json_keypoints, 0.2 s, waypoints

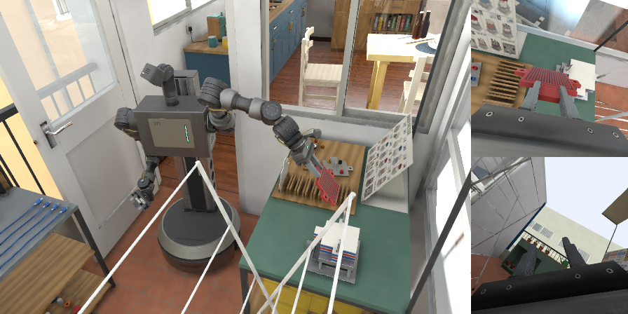R 344 -173 712, 81 19 55, -31 -67 68, 50. L 451 687 1059, 15 61 -78, 97 -23 0, 36. Base. Camera 1454 572 1862, -79 -16 -59, -15 99 -6
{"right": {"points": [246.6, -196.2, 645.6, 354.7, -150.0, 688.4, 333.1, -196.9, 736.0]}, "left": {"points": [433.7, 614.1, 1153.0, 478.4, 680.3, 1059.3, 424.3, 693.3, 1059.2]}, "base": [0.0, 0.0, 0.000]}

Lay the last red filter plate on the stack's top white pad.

{"right": {"points": [247.0, -196.8, 645.5, 355.3, -150.4, 687.5, 333.7, -196.8, 735.6]}, "left": {"points": [453.2, 582.8, 1139.1, 483.9, 667.6, 1059.2, 464.2, 672.3, 1059.2]}, "base": [-0.1, -0.1, 0.000]}
